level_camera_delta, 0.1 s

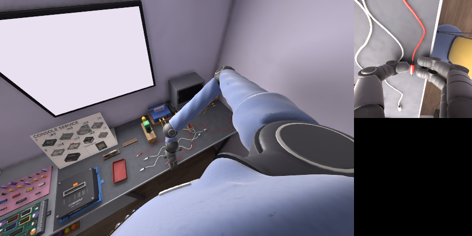R -55 920 297, -9 99 -5, 46 0 -89, 16, tips 0 -20 159, 15 19 160, -15 19 161. Base. Head -29 52. Camera 926, 0 79 62, 100 0 0

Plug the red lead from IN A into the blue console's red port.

R499502500500500500499i500499500m500500500 B500500500
